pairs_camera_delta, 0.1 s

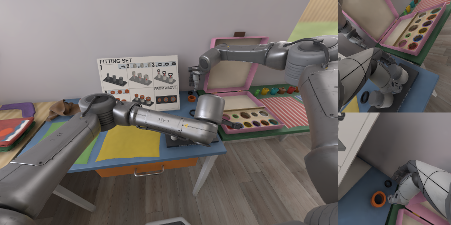R 154 -163 792, 0 74 67, -14 -67 73, 49, tips 13 18 134, 26 84 135, 7 84 135, -11 43 71. L 174 76 570, 1 74 68, -37 63 -68, 60, tips 12 -12 134, 26 -89 136, 7 -89 135, -11 -44 70. Base. Head -8 42. Camera 1249, 0 -74 -67

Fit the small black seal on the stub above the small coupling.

R: position x=+0 y=+0 z=+0 grip=+1 thumb thumb_x=+0 thumb_y=+0 thumb_z=+0 index index_x=+0 index_y=+1 index_z=+0 middle middle_x=+0 middle_y=+1 middle_z=+0 ring ring_x=+0 ring_y=+0 ring_z=+0 | L: position x=+0 y=-12 z=-11 grip=+1 thumb thumb_x=+0 thumb_y=+0 thumb_z=+0 index index_x=+0 index_y=+0 index_z=+0 middle middle_x=+0 middle_y=+0 middle_z=+0 ring ring_x=+0 ring_y=+0 ring_z=+0 | head pan=+0.1 tilt=-0.1
